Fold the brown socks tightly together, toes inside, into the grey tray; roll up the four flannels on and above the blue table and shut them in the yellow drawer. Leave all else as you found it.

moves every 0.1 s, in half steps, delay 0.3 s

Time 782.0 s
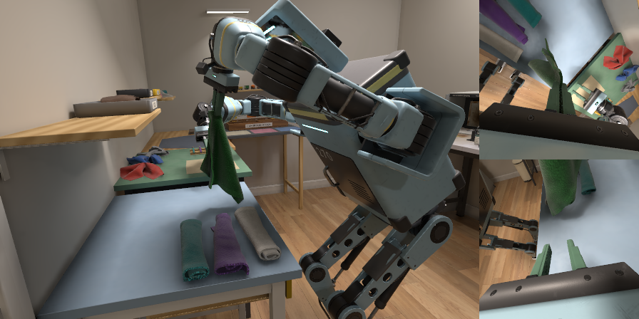C515 R471564514527568432406504466032e517526600 L479522467478595524441468574003e520495387

R500494492491496496500 L502498500494526509500
R498494491491496496500 L502498500492528509500
R498492491490496498500 L500498498492528507500
R498492491489496496500 L500498498494526507500
R498494491489496496500 L502498500494526507500
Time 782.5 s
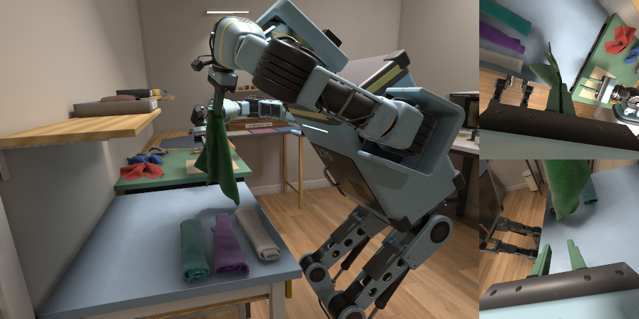C515 R470563512533560427407505462032e515527598 L480521466478595524464469588003e520496386

R498494491491496496500 L502500500492528507500
R498492491491498496500 L502500500492528507500
R498492491491498496500 L502498498494528507500e500500498
R498492491491496496503 L502498498494528507500
R498492491491496496500 L500498498494526507500
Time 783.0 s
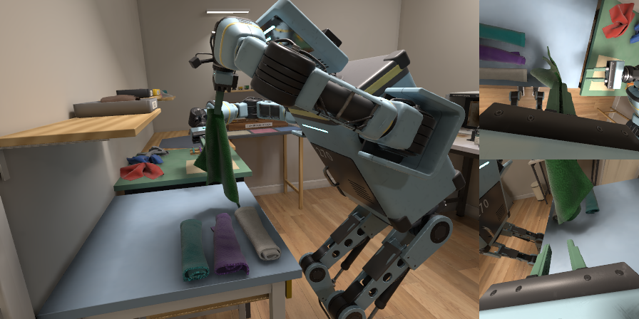C515 R470561509537551423409504459032e512528597 L480521466478595524490474596003e519497387

R498494491491496496500 L500498500494526507500
R500494492489496496500 L502498500492528507500
R498494491488496498500 L502498500492528507500
R498492491490496498500 L502498500494526507500
R498492491491498496500 L502498500494526507500e502496498
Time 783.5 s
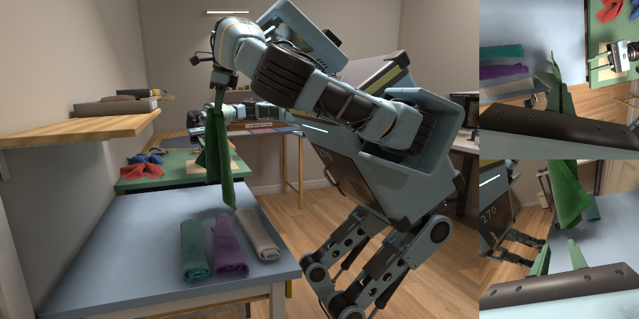C515 R469559507542543420411504456035e510530595 L480520466478595524516479596003e519498386

R498494491491498496500 L502500498494528507500
R498494491491496496500 L500498500494528507500
R498494489491496496500 L500498500492526507500
R498492489491496496500 L502498500492526507500
R498492491491496496500e490500490 L502500500494528507500
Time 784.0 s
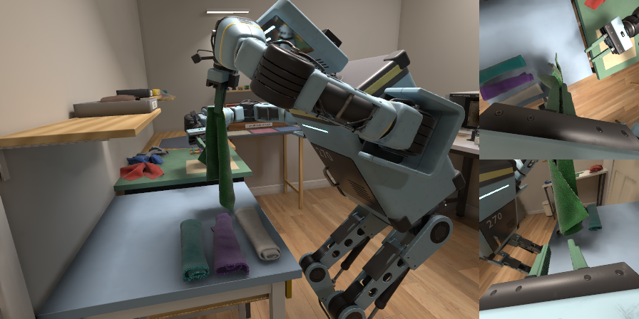C515 R468557504546532417412502452035e507532592 L481520466478595524544487589003e519499387

R498494491491496496500 L502500500494528507500
R498494489491496496500 L500498498494526507500
R498494489491498496500 L502498500494526507500
R497494493492498498500 L502498500494522507500
R499496496494498499500 L502498500495516505500
